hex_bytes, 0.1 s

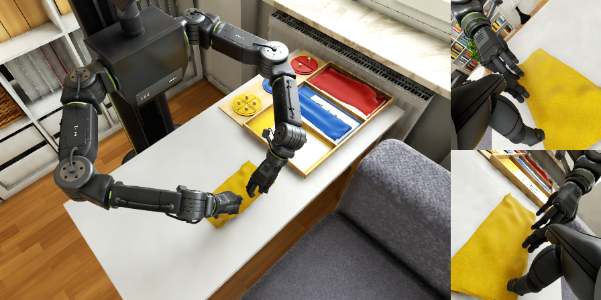R -42 889 416, 2 100 0, 82 -2 57, 54, tips 13 6 105, 20 72 105, 5 73 105, -8 34 56, -18 33 50. L 63 889 493, -2 100 0, 72 2 69, 54, tips 13 -6 104, 20 -73 105, 5 -73 105, -8 -34 55, -18 -33 50. Base. Camera 926, -4 81 58, 100 5 0

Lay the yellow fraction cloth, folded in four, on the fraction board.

8728047F37F57DD7AB52A8008008008008008008008008008008008008008008007EE7E87F0802815801537800800800800800800800800800800800800800800800800800800
